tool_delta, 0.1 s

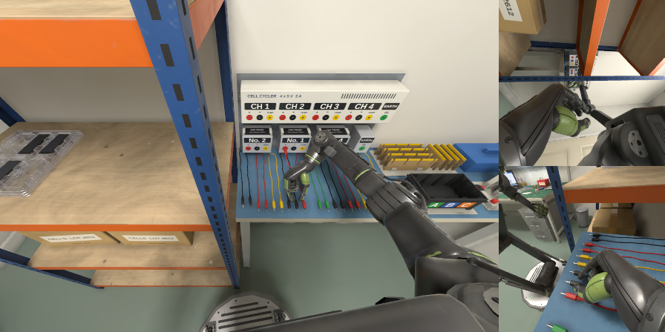R 169 582 359, 6 76 -65, -100 8 1, 3, tips 15 34 124, 16 60 125, 7 44 74, -10 40 66, -21 39 60. L -217 562 -61, 75 -66 5, -7 -15 -99, 10, tips 15 -34 125, 21 -59 126, 4 -59 126, -13 -60 122, -28 -62 109. Base. Head -9 49. Camera 609, 0 75 66, 100 0 0

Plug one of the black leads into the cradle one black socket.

R494503509501500499501t500500500i500500500m500500500r500500500l500500500 L500500500500500500499t500500500m500500500r500500500l500500500 B500500500
